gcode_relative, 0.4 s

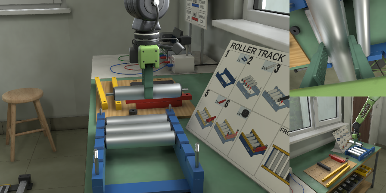R 798 -82 148, 0 0 -100, -43 -90 0, 37. Base. Camera 351 -797 434, 49 81 -32, 85 -53 -2

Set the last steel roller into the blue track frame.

G91 G1 X-55.7 Y-70.6 Z-18.9 A-0.1 B-0.1 C-0.5 S0.5
